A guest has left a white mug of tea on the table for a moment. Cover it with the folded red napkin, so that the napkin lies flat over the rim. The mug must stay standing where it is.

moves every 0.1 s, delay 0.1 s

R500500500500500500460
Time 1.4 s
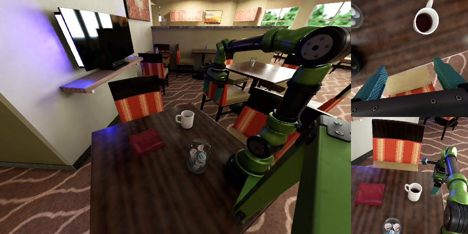C537 R550575397493600503464495593094e584509324

R494504497498500502460
R485509492495499505460
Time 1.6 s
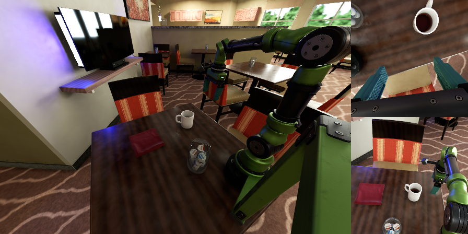C537 R549576396492600502464495593094e584509324

R473515487492498509500
R462521482489497513460
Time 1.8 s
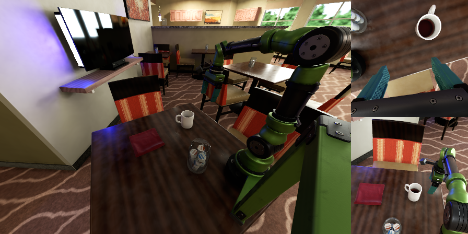C537 R542580393483598494463499593064e583509326

R456524479488497515471
R455524478489497515500
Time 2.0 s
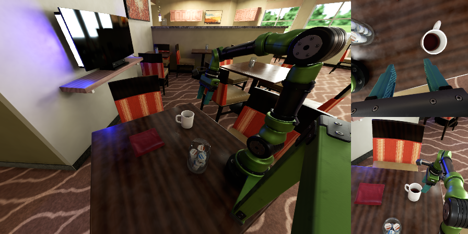C537 R534584389475596487461503592054e582509329

R454524477490497515500
R454524477490497515500
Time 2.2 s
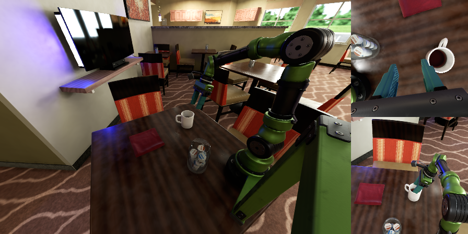C537 R524589384465591479459505591042e579510332

R455524478491498514500
R455524478492498514500
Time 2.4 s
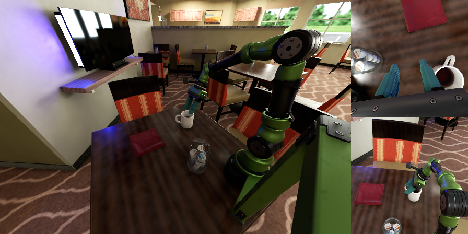C537 R515595379457586472456508590042e576511337

R455524478493498514500
R456524478494498514500
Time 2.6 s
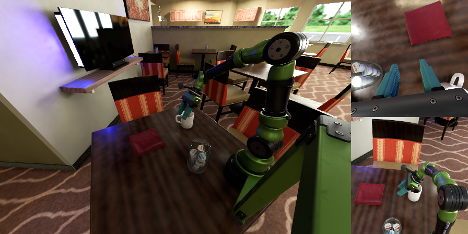C537 R503601373447577465453508588042e573512341

R457525479495498513500
R457526479496499513500
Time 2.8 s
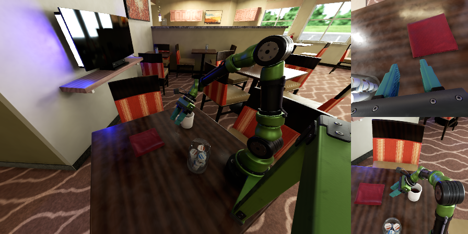C537 R496605370442572462452507587042e569515346

R458527480497499512500
R461528481498499512500
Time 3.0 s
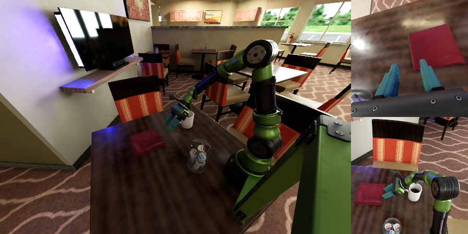C537 R484613364435564459450505587042e564518352

R467525483499500510500
R475520487500500508500
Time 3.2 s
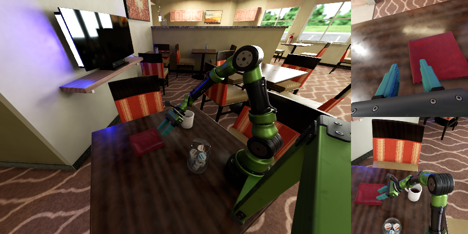C537 R478618361431559459450502587042e559522357

R485512493500500505500
R494505498
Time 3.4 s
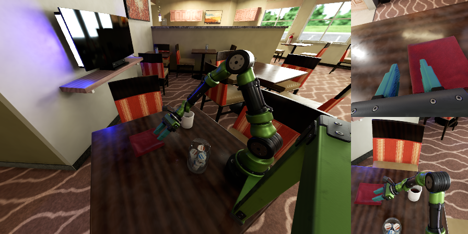C537 R475620360429557459450501587042e557525359

hold
R500500500
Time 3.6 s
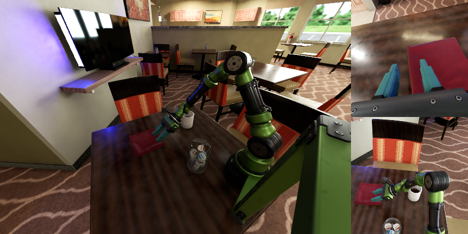C537 R475620360429557459450500587042e557525360

hold
R496504497
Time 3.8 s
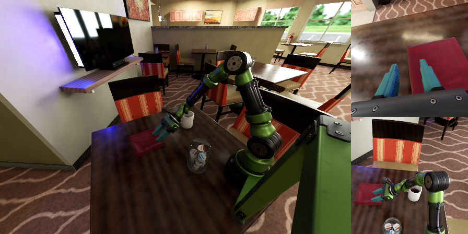C537 R475620360429557459450500587042e557525360

R489510494
R483518490500499500500
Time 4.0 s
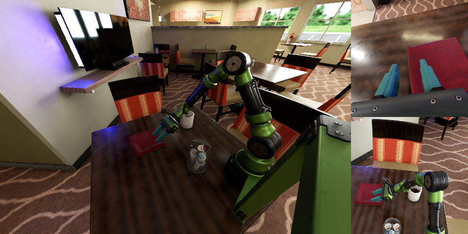C537 R472623358429557459450500587042e555527360

R480525488
R483527489
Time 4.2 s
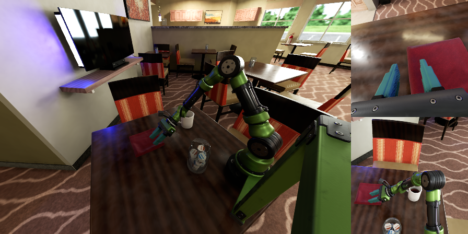C537 R469627356429557458449501586042e550531363

R490525493
R495520497
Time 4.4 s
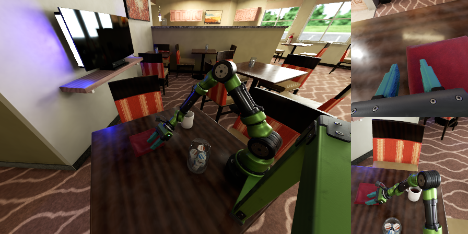C537 R466634354429557458449501586042e547535365

R498516499
R500510500
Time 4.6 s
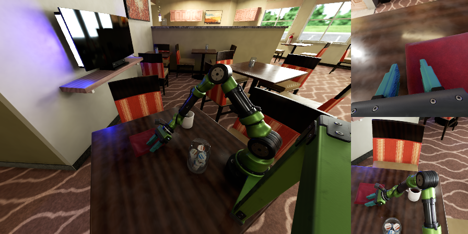C537 R466637354429557458449501586042e546538367

hold
hold
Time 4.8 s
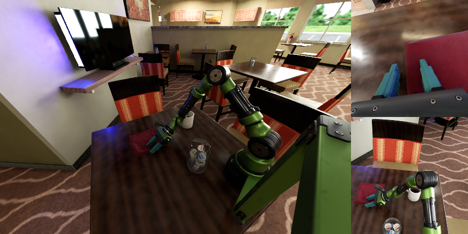C537 R466637354429557458449500586042e545538367

R500501500500499500460
R500501500500499500460
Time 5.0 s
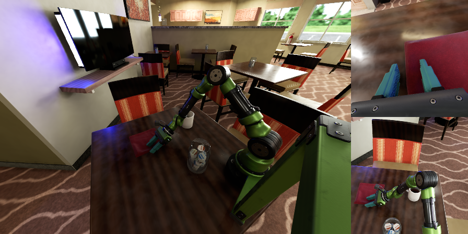C537 R466637354429557458449500586042e545538367

R500501500500500499460
hold
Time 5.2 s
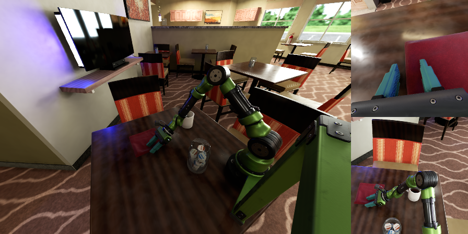C537 R465637354429557458449500586037e545538367

R501501500500500500463
hold
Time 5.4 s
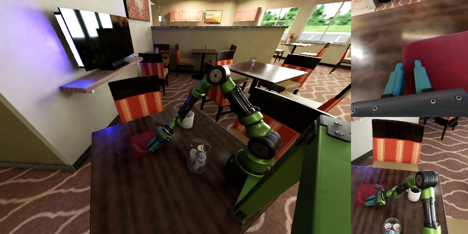C537 R466637354429557458449500586003e545538367

hold
hold
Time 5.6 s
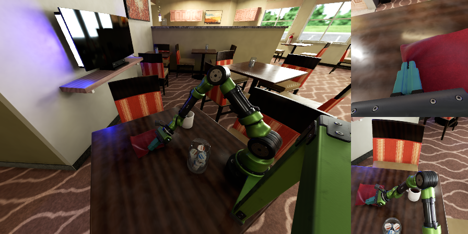C537 R466637354429557458449500586002e545538367

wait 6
R500492501
R500481502
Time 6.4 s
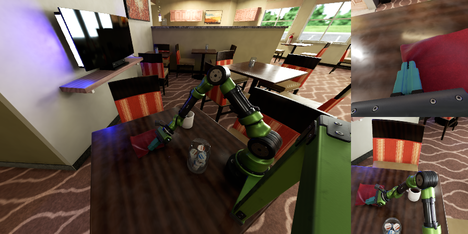C537 R466636354429557458449500586002e546537367

R500469503
R502460505
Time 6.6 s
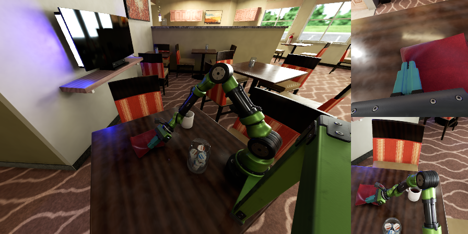C537 R466630355429557458449500586002e548533364

R505454507500500499500
R508452509500501499500
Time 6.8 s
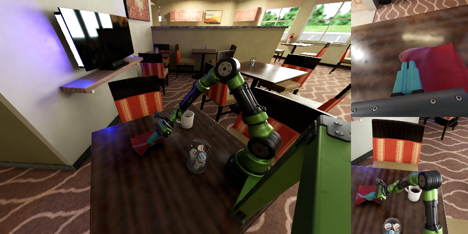C537 R467620356430557458449500586002e552527359

R512453512500503499500
R517455516500506499500
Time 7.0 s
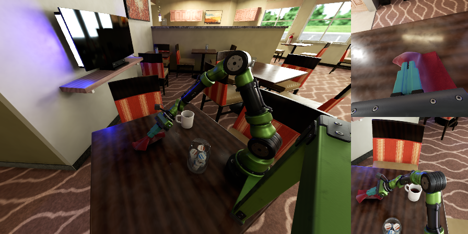C537 R469609359429558460451500587002e557521353

R523459519501508499500
R528464522501511498500
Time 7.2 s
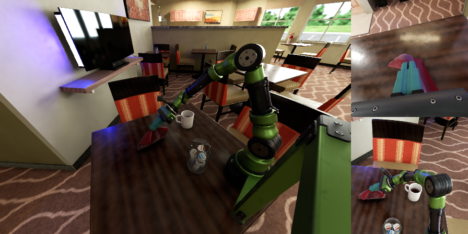C537 R474600363427559465456500590002e564517347

R532470524500513498500
R536477526500515498500
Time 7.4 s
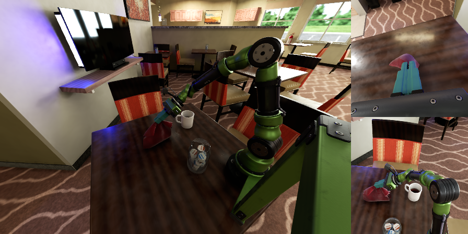C537 R481593368425560472465500594002e570513341

R540483527500516499500
R542488527501516500500
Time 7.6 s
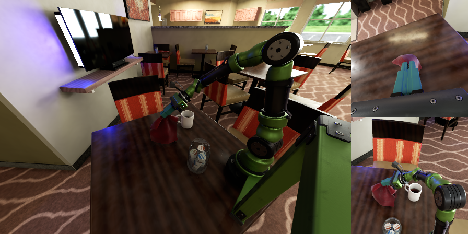C537 R490589374423561482477500597002e575511335

R543494527500515501500
R544498526500515502500
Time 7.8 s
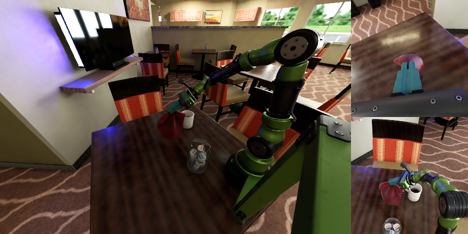C537 R499588380421560491488500599002e580510331

R543500525500513502500
R541502523500511502500
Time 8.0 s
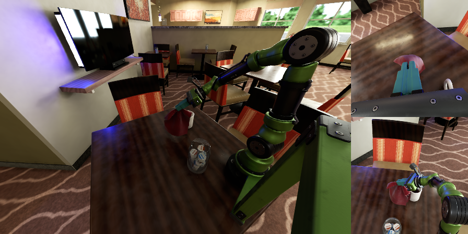C537 R508588385419559499499500600002e582509328

R534503517500508501500
R525503512500504500500
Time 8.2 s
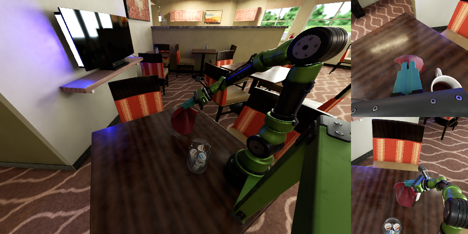C537 R516588389418557504505500600002e583509327

R513502506500501500500
hold
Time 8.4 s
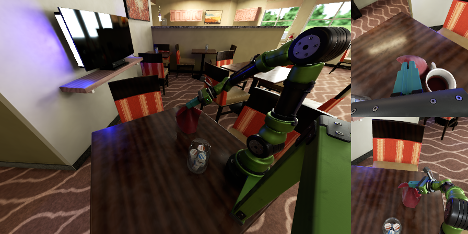C537 R520589391418557505506500600002e584509328

R500500500
hold
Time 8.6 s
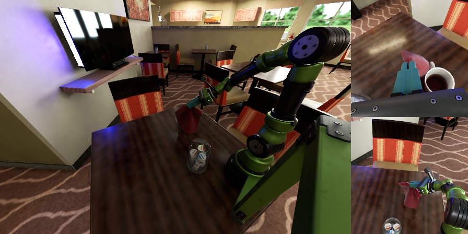C537 R520589391418557505506500600002e584509328

hold
hold
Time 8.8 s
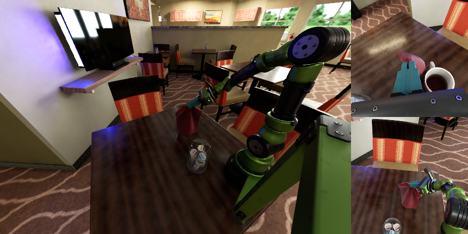C537 R520589391418557505506500600002e584509328

hold
hold
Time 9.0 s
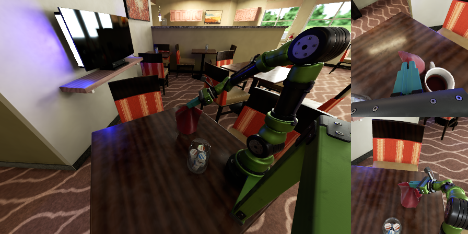C537 R520589391418557505506500600002e584509328

hold
hold
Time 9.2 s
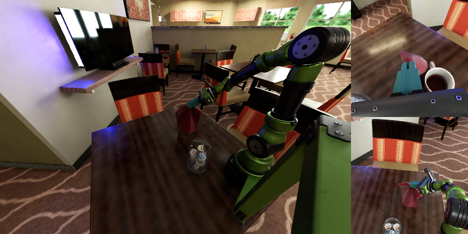C537 R520589391418557505506500600002e584509328

hold
hold
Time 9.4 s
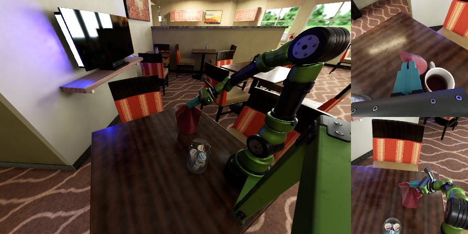C537 R520589391418557505506500600002e584509328

hold
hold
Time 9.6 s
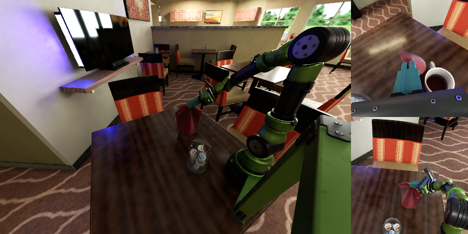C537 R520589391418557505506500600002e584509328

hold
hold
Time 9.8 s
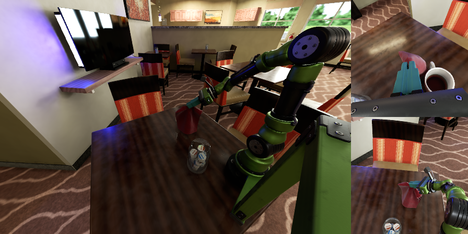C537 R520589391418557505506500600002e584509328

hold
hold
